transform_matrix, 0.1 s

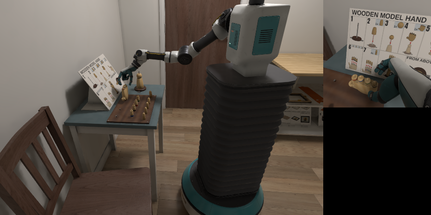R 621 -420 837, 15 51 -85, 96 -29 0, 54, tips 15 12 124, 23 81 125, 6 81 126, -10 41 66, -22 39 60. Base. Camera 537 874 1366, -11 -86 -50, -99 14 -2
matrix: 0.240 0.958 0.155 0.621 0.813 -0.286 0.508 -0.420 0.531 0.004 -0.848 0.837; gripper: 0.054; thumb: 0.015 0.012 0.124; index: 0.023 0.081 0.125; middle: 0.006 0.081 0.126; ring: -0.010 0.041 0.066; little: -0.022 0.039 0.060
base: 0.000 0.000 0.000

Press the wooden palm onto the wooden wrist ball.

matrix: 0.240 0.958 0.155 0.623 0.813 -0.285 0.507 -0.404 0.530 0.004 -0.848 0.813; gripper: 0.046; thumb: 0.015 0.016 0.124; index: 0.023 0.076 0.125; middle: 0.006 0.075 0.126; little: -0.021 0.039 0.059
